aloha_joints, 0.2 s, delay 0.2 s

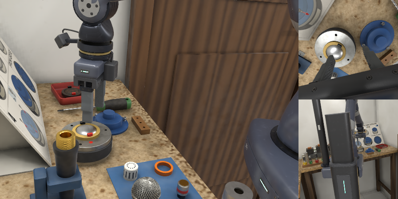R joints 9 43 89 0 48 -1, 510 -75 88, -1 0 -100, -14 -99 0, 65. Torso joints 518. Camera 400 496 392, -1 -91 -42, -99 -3 11
[0.164, 0.753, 1.552, -0.004, 0.842, -0.024, 0.59, 0.518]

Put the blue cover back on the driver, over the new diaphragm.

[0.346, 0.784, 1.559, -0.001, 0.801, -0.098, 0.54, 0.518]
